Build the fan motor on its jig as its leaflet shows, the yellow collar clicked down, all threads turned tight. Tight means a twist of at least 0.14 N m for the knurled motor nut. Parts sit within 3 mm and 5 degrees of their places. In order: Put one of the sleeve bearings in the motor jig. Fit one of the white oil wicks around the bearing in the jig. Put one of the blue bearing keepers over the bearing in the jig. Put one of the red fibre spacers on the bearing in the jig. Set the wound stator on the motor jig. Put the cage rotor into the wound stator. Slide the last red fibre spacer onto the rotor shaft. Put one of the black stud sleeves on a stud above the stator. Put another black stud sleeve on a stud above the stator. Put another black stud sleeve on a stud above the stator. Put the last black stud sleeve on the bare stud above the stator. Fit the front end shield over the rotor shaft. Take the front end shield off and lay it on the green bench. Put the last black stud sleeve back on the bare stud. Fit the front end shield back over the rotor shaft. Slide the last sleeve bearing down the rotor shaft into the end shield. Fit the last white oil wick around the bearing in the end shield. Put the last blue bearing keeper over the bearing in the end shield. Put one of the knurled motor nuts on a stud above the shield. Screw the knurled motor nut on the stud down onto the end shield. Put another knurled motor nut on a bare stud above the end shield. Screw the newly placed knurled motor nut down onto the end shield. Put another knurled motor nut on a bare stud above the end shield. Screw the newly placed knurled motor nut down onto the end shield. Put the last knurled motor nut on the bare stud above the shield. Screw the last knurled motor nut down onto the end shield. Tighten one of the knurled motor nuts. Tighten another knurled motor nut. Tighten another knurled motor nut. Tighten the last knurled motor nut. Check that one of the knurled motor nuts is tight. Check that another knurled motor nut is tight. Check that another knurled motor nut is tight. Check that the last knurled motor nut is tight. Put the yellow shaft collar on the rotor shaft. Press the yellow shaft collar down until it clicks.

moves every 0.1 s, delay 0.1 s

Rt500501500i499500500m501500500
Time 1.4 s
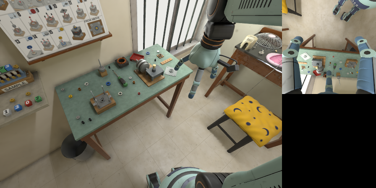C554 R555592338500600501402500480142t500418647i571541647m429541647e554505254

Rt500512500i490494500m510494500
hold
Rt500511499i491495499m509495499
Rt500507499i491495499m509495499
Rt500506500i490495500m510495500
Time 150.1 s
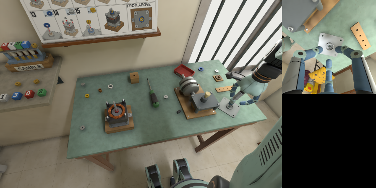C554 R615628335499600500586501551040t500472647i524514647m476514646e571515281

R500505499
R500501500
hold
hold
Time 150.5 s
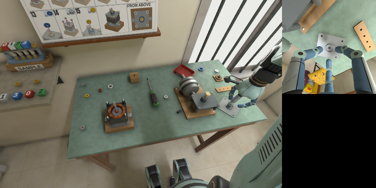C554 R615630335500600500586500551040t500472647i524514647m476514646e571516281

hold
R500506500
R500512500
R500515500
R500513500
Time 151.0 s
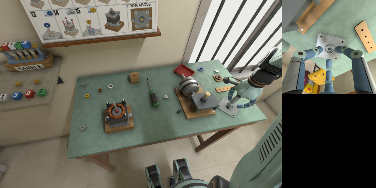C554 R615634335500600500586500551040t500472647i524514647m476514646e573517283

R500510500
R500506500
R500503500
hold
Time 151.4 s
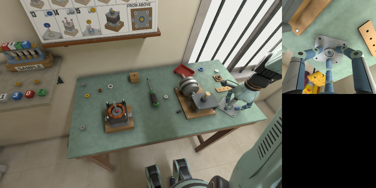C554 R615637335500600500586500551040t500472647i524514647m476514646e574518284

Rt500506500i496497500m504498500
hold
Rt500506500i496497500m504498500
Rt500506500i496497500m504498500
Rt500501500i498499500m504498500
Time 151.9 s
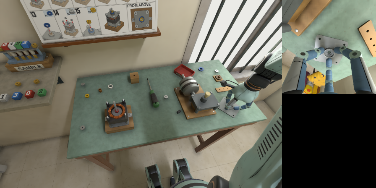C554 R615637335500600500586500551031t500478647i521512647m479512646e574518284

R500501500i500500499m504498500
Rt500505498i496498498m503498499
Rt500510496i490494496m508495496
Rt500514494i484491493m513492493
Rt500514494i484490492m514492492
hold
R500498500i485492493
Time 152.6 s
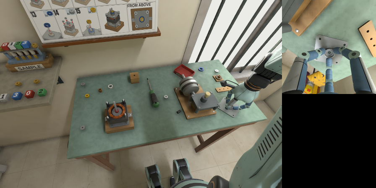C554 R615637335500600500586500551023t500481646i518509645m483509645e573517284

R500496500t500505498i491496496m508496497
R500489501i490496496m509495496
R500484500t500506497i489495495m510495495
R500488500t500507496i488494494m511494494
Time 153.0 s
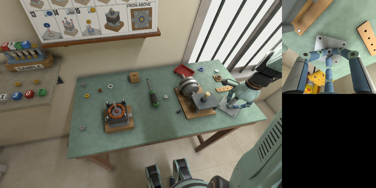C554 R615634335500600500586500551018t500485645i516508645m484508645e572516282

hold
hold
Rm512495494
R500498500
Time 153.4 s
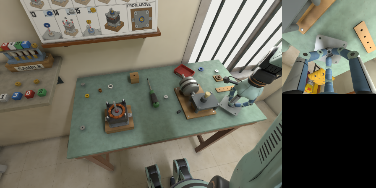C554 R615632335500600500586500551018t500485645i516508645m484508645e572516282

R499488500500499500500
R496475502500498500500
R487461505500496500500
R477453508500493500500
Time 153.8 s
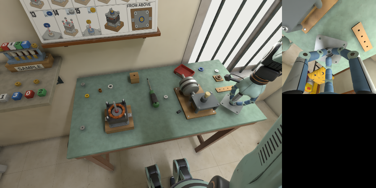C554 R614624336500600500585500553018t500485645i516508645m484508645e568513277

R466451509500490500500
R458454508500488500500
R451459506500487501500
R445464504500486501500
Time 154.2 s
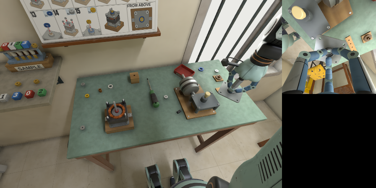C554 R598604339500600500576499565018t500485645i516508645m484508645e558508266

R442471501500486501500
R440475499499486501500
R438480496499486501500
R437484494500487501500
